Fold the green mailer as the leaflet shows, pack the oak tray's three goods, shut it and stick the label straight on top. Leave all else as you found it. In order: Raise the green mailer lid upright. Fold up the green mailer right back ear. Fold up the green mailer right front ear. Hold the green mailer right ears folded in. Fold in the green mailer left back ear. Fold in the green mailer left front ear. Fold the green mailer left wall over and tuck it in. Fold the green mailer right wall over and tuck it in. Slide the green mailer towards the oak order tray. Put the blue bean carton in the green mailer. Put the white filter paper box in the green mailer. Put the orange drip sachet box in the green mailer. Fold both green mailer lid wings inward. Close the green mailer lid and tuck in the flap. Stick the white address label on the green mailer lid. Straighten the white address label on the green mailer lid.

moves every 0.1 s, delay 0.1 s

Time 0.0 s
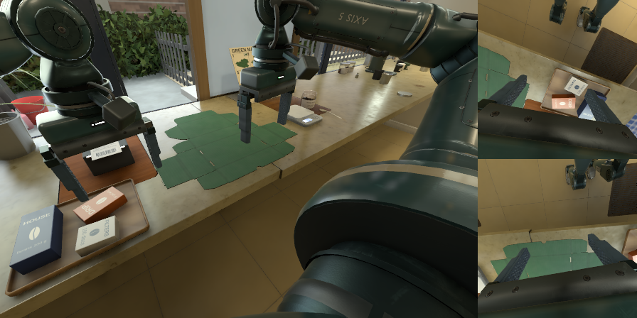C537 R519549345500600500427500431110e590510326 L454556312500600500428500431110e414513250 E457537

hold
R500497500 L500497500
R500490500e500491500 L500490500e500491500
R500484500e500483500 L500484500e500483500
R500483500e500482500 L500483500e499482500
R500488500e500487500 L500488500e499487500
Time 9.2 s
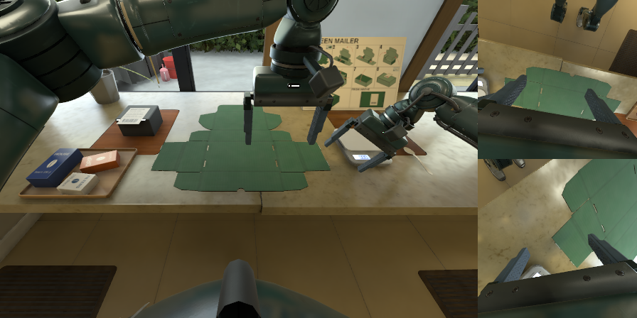C542 R578589354456589513418455535110e627551277 L524554326500600500400500499110e452511308 E500542

R477499527505496489500e480479528
R482496526507496488500e480478525
R486495525508495488500e481478521
R489493525509494488500e481477518 Le499499500
R493491526510493487500e481477516
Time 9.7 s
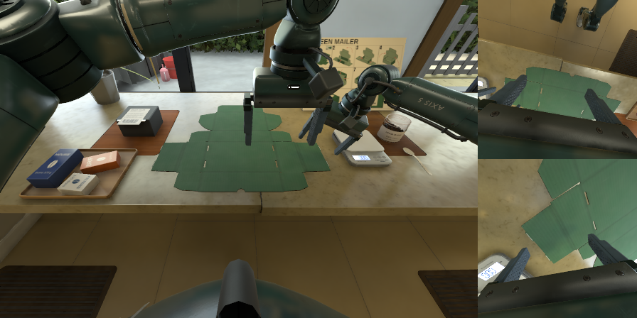C542 R567589369475595519408470524110e615540293 L524554326500600500400500499110e452512308 E500542

R496489525510492488500e483478512
R497487522509493489500e485480509
R499487520509493489500e486482508
R500489518508494490500e488485506
R500490515506495492500e490488504
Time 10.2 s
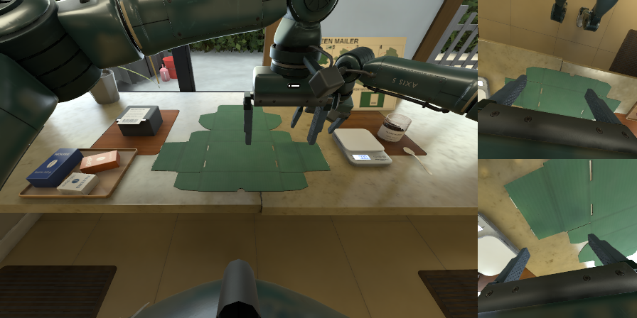C542 R564582382493594533401490507110e606528299 L524554326500600500400500499110e452511308 E500542

R500491511505496494500e492490503
R501494507503498496500e495493501
R500496504502499498500
R500499501
hold
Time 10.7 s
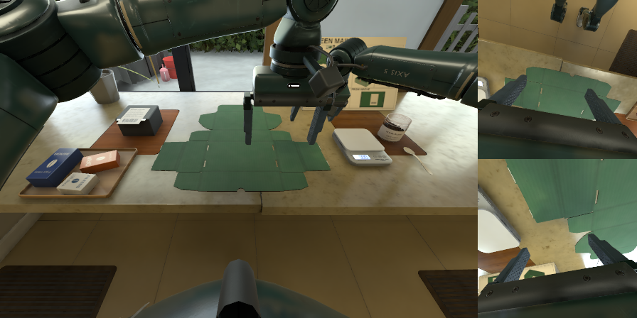C542 R565578388500591541400500500110e602523301 L524554326500600500400500499110e452511308 E500542

hold
hold
L500500501
L500501503501501499500
L501502507503503499500
L501502511504504498500
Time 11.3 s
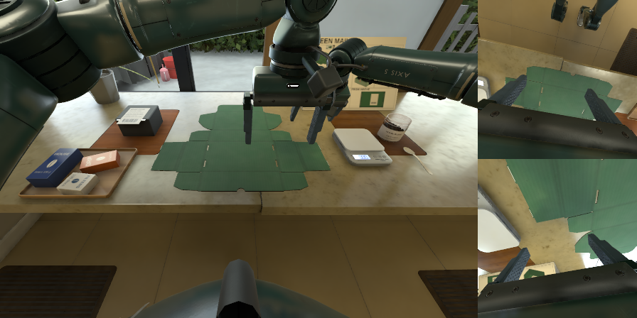C542 R565578387500591541400500500110e602523301 L524554327501600501400501500110e452511308 E500542

L502503515506506497500
L502503520508508497500
L502503525510509497500
L501502530512511497500
L500501533514514497500
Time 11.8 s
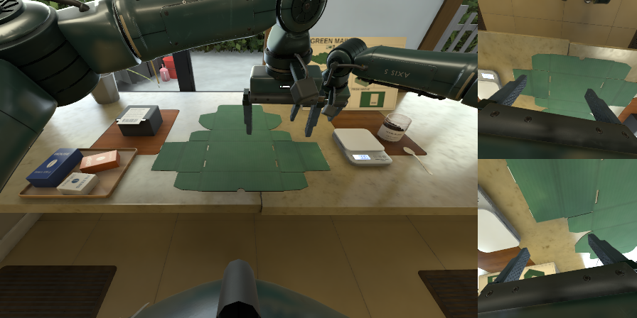C542 R565578387500591541400500500110e602523301 L525555338507599515401505515110e450513308 E500542

L500501536517516498500
L499499539519517499500e490501501
L498496541521519501500
L497494543523521504500
L496492544525522506500
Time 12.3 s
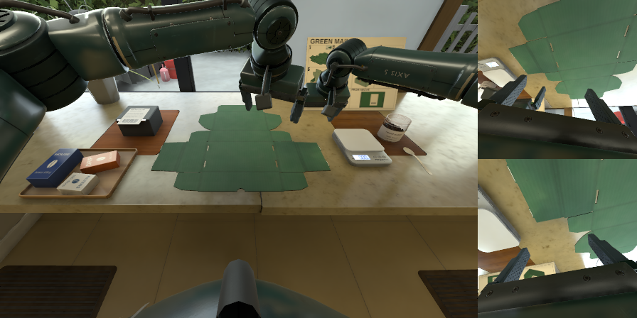C542 R565578388500591541400500500110e602523301 L524555359518588545412494547110e445515309 E500542

L495489544527523509500
L494486542529525513500e487507501
L493484540531526516500e486508501
L493483536532526519500e486509501
L494481532533526523500e486508500
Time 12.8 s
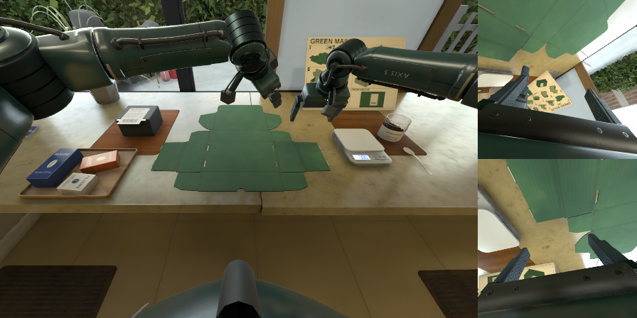C542 R565578387500591541400500500110e602523301 L520548383528560575448444565110e438518309 E500542

L495482527535526527500e487507500
L495484521536525530500e485507499
L496486516537525534500e485509499
L498489509538525536500e484508498
L500492503539525538500e484509498
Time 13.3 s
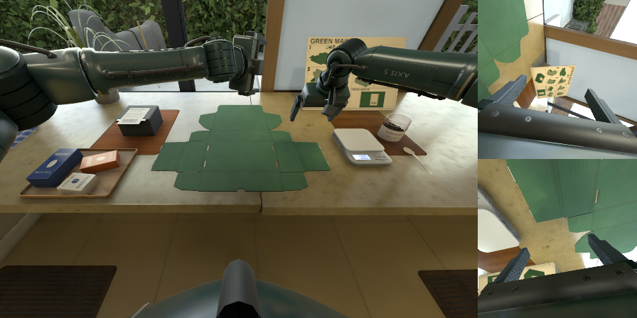C542 R565578387500591541400500500110e602523301 L518539395545525586521404518110e430522309 E500542

L503491498542524540500e485508497
L506487493544524539500e488504497
L507487489544524538500e490500497
L505493486542523538500e490501497
L501504484541522540500
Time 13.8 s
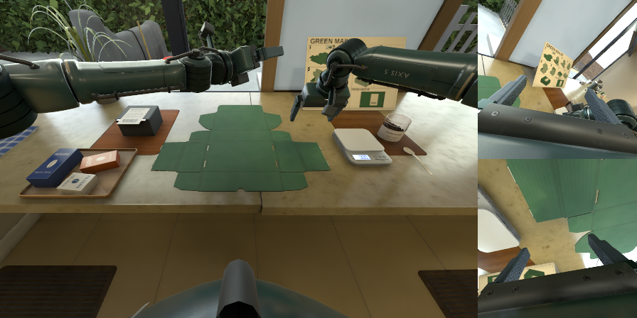C542 R565578387500591541400500500110e602523301 L520533393569505572566454440110e423525307 E500542

L496514485540522541500
L491523486537521540500
L485531489535521541500e492501497
L478536492532520541500e492502497
L470539496529520541500e492502497
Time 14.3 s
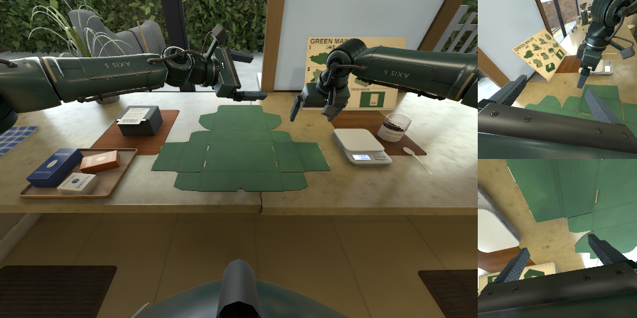C542 R565578387500591541400500500110e602523301 L515545384584528547522561424110e418524305 E500542

L464540499526519540500e493500497
L459539501522519539500e494499497
L454535503519518538500e494499497
L451531504516516536500e494498497
L449527505512514534500e494498496
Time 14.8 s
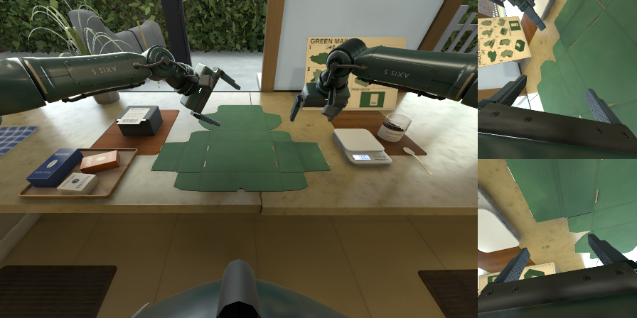C542 R565578387500591541400500500110e602523301 L493565384562567540445574462110e414525303 E500542

L448523505509513532500e495499497
L450518505507512530500e496500498
L452513505505511528500e497499498
L456509504503509524500e497499498
L460507503502507521500e497499498
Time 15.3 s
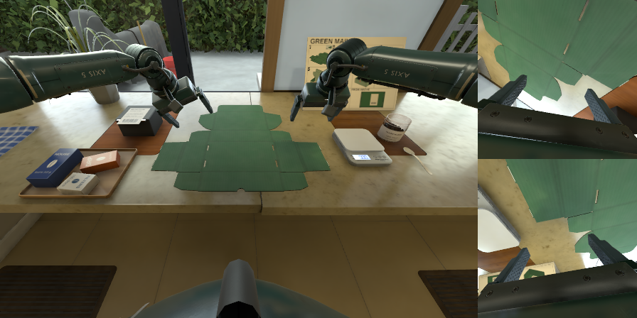C542 R565578388500591541400500500110e602523301 L465576387526588541406533489110e411524302 E500542

L465504502502506518500e497500499
L471502501501505516500e498500499
L477501500500503512500e499500500
L483501501500502509500
L489500501500501506500
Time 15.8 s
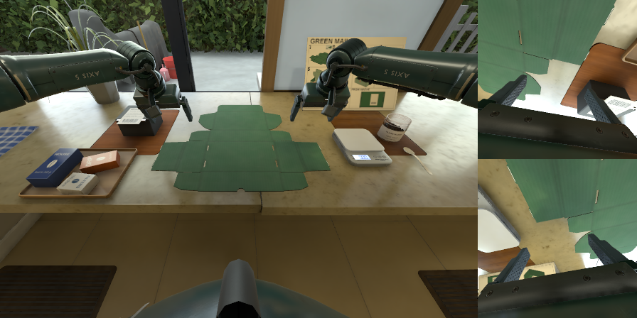C542 R565578387500591541400500500110e602523301 L448578387503591541400504499110e409524301 E500542

L496500500
hold
L500500500
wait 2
R501507505501500500472 L500507505501501500471
R502515510502500500460 L501515510502501500460
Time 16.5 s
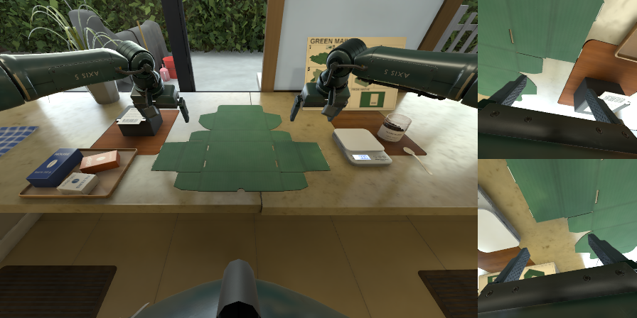C542 R565578388500591541400500500110e602523301 L447578388500591541400500500110e409524301 E500542

R502519512502500500460 L501518512502500500460
R502517512502500501460 L501517511502500500460
R501517511502500501460 L501516510503500500460
R501516510502500500460 L501516510503500500460
R502516509502500500460 L500515509502500500460
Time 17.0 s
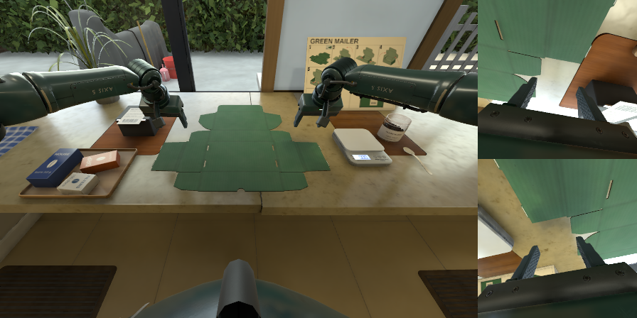C542 R566588394500590545400500500065e600529303 L447588394500589545400500500070e412529303 E500542

R501515507502500500460 L500514506501500500460
R501514505501500500460 L500513504501500500460
R501513503501500500460 L501513503501500500460
R501512502500500500467 L500512502501500500462
R500511501 L500511500
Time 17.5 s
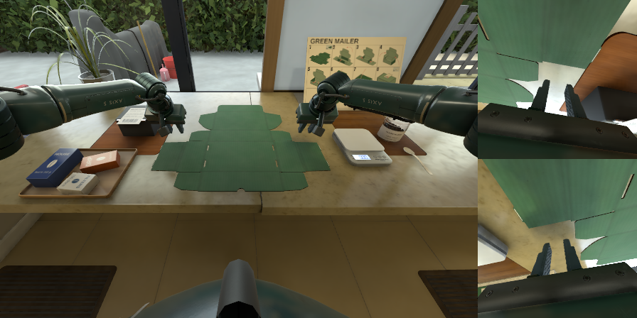C542 R567596397500588547400500500020e598533305 L447595397500588547400500500025e414533305 E500542

R499510500 L500509499
R500509499 L500508499
R500508499 L500508500
R500507500 L500507500
R500504500
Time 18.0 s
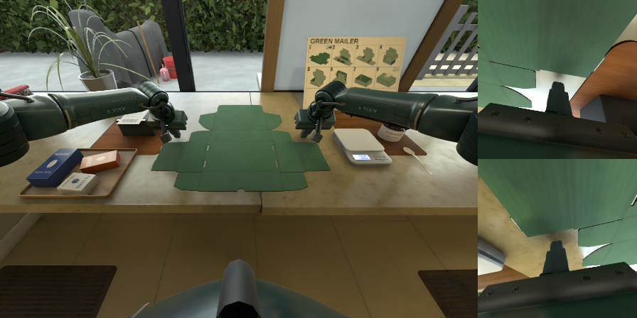C542 R567601397500589546400500500000e597536305 L447600397500588547400500500000e414536305 E500542

L500501499
hold
L500500500
hold
R500500500
R500501500 L500501500
R500502500 L500502500
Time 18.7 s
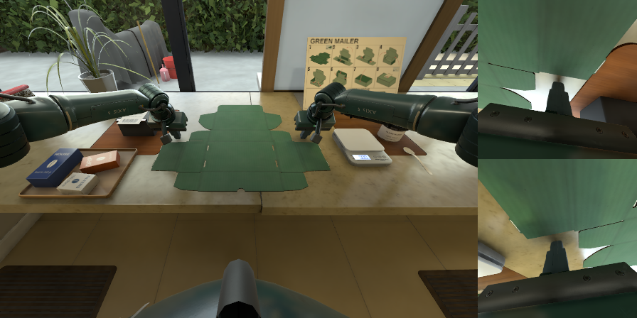C542 R567602397500589546400500500000e597536305 L447601396500588547400500500000e414536305 E500542

R500502499 L500503499
R500502496 L500503496
R500502491 L500503490
R500501479 L500503478
R501502468500500500500 L499503466
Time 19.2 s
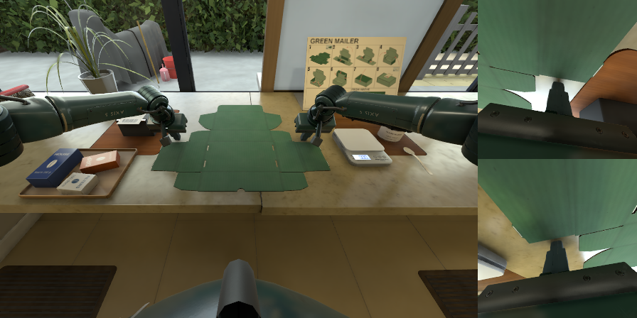C542 R566603394500589547400500500000e599536304 L447601394500588548400500500000e413536304 E500542

R501502463 L499503460
R501502461 L499503460
R501502462 L499502462
R501502463 L499502462
R501502464499500500500 L499501464
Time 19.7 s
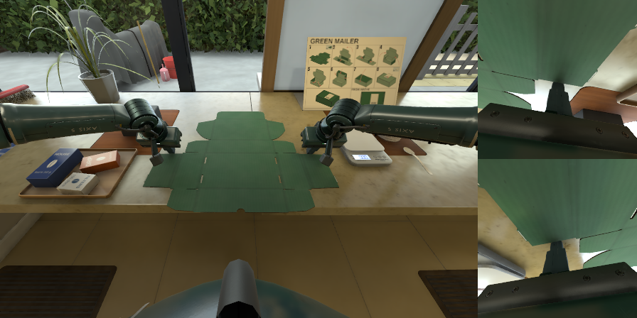C542 R567603374499588547400500500000e613533295 L447601374500588548400500500000e399532296 E500542

R501502467 L499501467
R501502472 L499501472
R501502476 L500501476
R500502480 L500501480
R500502483 L500502484
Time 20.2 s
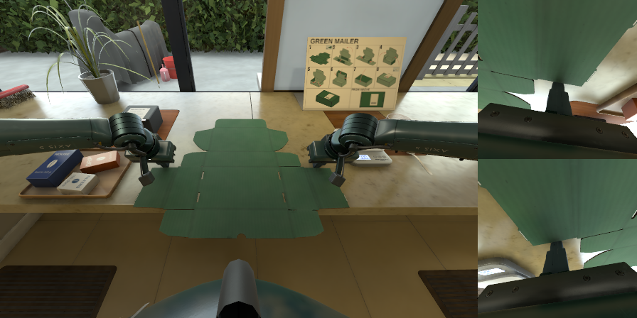C542 R567603359499588547400499500000e621533287 L447601358500588548400500500000e391532288 E500542

R500502490 L500502491
hold
R500502499
hold
R500500500 L500500500499500500518
R500490505497504504500 L501490501
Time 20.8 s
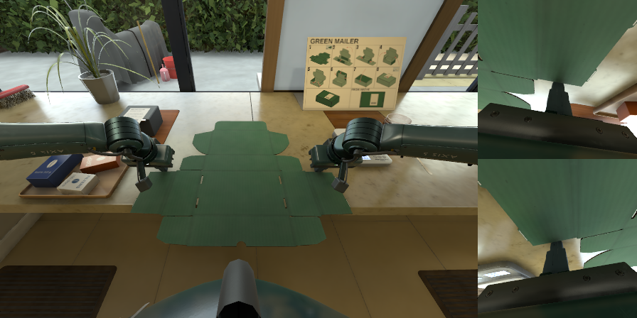C542 R567603355499588547400500500000e623533284 L447601355500588547400500500000e390532286 E500542

R500479511495509509500 L504479500499500500530
R501479512493513515500 L511480492497500500500
R501488510491516519500 L519488482495500500530
R501493510490518520500 L528494470493500500500
R500494509490518520500 L535496462492500500531
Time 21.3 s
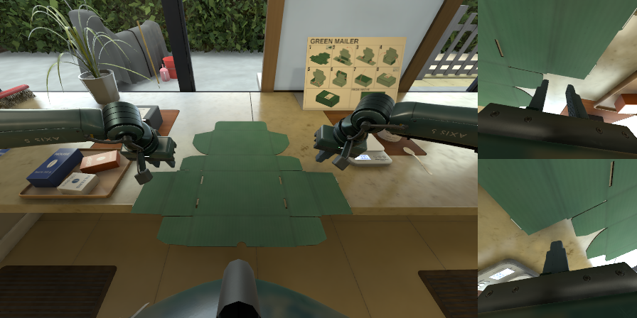C542 R567596359488592538404480520000e623532284 L452594351500590543400500500038e391528287 E500542

R499495509490518520500 L537496458491500500500e518489515
R500496508490518520500 L537497457490500500531e523487517
R500495509490518520500 L538497456490500500500e525491518
R500495509490518520500 L539497456491500500531
R499495509490518520500 L539498457490500500500
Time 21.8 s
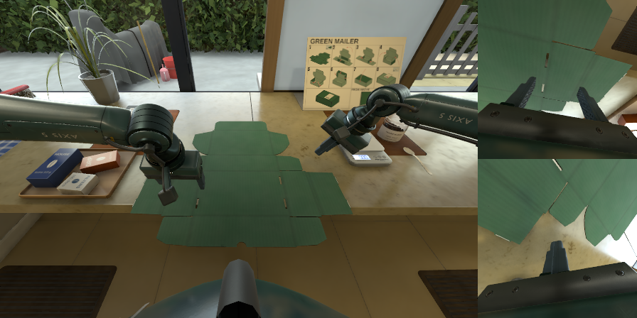C542 R567593364465589529431454556000e623535284 L472592328500596527400500500083e401523295 E500542

R499495509489518520500 L538500457490500500518
R499495509489517520500 L534507461492500500500
R499495510489517520500e500506501 L530514466493500500500
R498496510488516520500e498506502 L522519476495500499500
R497496510487515520500 L514523487497500499500
